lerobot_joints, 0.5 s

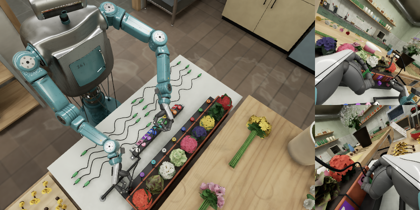R joints 43 4 -16 53 -57 -40 154, 739 -280 923, 93 17 -32, 17 -98 0, 0, tips 18 39 105, 19 52 108, 7 45 63. L joints 79 26 -93 70 42 0 118, 655 -5 1024, 9 -95 -30, -99 -10 4, 1, tips 18 -35 105, 18 -58 107, 6 -44 63. Torso joints 336. Base. Camera 875 -326 1945, -30 40 -87, 74 67 5
{"right_j1.pos": 42.7, "right_j2.pos": 4.0, "right_j3.pos": -16.0, "right_j4.pos": 52.7, "right_j5.pos": -56.8, "right_j6.pos": -40.2, "right_j7.pos": 153.9, "right_grip.pos": 0, "right_thumb_x.pos": 18.5, "right_thumb_y.pos": 38.6, "right_thumb_z.pos": 105.5, "right_index_x.pos": 19.0, "right_index_y.pos": 52.5, "right_index_z.pos": 108.1, "right_middle_x.pos": 6.6, "right_middle_y.pos": 44.7, "right_middle_z.pos": 63.1, "left_j1.pos": 78.9, "left_j2.pos": 26.1, "left_j3.pos": -93.3, "left_j4.pos": 70.4, "left_j5.pos": 42.0, "left_j6.pos": 0.2, "left_j7.pos": 117.9, "left_grip.pos": 1, "left_thumb_x.pos": 17.8, "left_thumb_y.pos": -35.3, "left_thumb_z.pos": 105.4, "left_index_x.pos": 18.5, "left_index_y.pos": -58.4, "left_index_z.pos": 106.9, "left_middle_x.pos": 6.2, "left_middle_y.pos": -44.3, "left_middle_z.pos": 62.7, "t1.pos": 336.0, "forward.pos": 0.0, "left.pos": 0.0, "turn_left.pos": 0.0}

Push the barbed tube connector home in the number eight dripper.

{"right_j1.pos": 42.5, "right_j2.pos": 4.0, "right_j3.pos": -15.9, "right_j4.pos": 53.5, "right_j5.pos": -56.4, "right_j6.pos": -40.4, "right_j7.pos": 153.2, "right_grip.pos": 0, "right_thumb_x.pos": 20.3, "right_thumb_y.pos": 54.6, "right_thumb_z.pos": 94.6, "right_index_x.pos": 22.5, "right_index_y.pos": 37.4, "right_index_z.pos": 95.7, "right_middle_x.pos": 6.6, "right_middle_y.pos": 43.7, "right_middle_z.pos": 64.5, "left_j1.pos": 75.6, "left_j2.pos": 25.5, "left_j3.pos": -88.7, "left_j4.pos": 71.5, "left_j5.pos": 40.2, "left_j6.pos": -2.4, "left_j7.pos": 116.1, "left_grip.pos": 0, "left_thumb_x.pos": 19.7, "left_thumb_y.pos": -48.7, "left_thumb_z.pos": 97.6, "left_index_x.pos": 21.5, "left_index_y.pos": -44.6, "left_index_z.pos": 98.9, "left_middle_x.pos": 6.3, "left_middle_y.pos": -44.4, "left_middle_z.pos": 62.6, "t1.pos": 336.6, "forward.pos": 0.1, "left.pos": 0.0, "turn_left.pos": 0.0}
